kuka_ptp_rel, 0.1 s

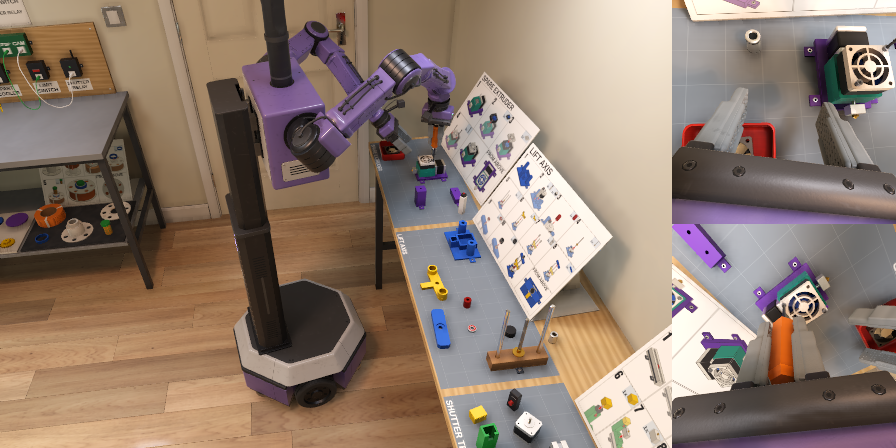R joints 125 -5 36 76 130 68 153, 541 -4 152, 0 0 -100, -79 62 1, 20. L joints 98 52 54 126 13 53 68, 498 126 70, 62 -27 -73, -40 -92 0, 70. Torso joints 755. Base. Camera -204 -1418 1119, 20 74 -64, 95 -30 -5

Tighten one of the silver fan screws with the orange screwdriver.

R: PTP_REL {A1 -0.56, A2 0.99, A3 1.40, A4 0.08, A5 -2.33, A6 0.90, A7 -9.98}
R: GRIP(0.0)
L: PTP_REL {A1 0.02, A2 0.04, A3 -0.01, A4 0.13, A5 -0.11, A6 0.12, A7 0.02}
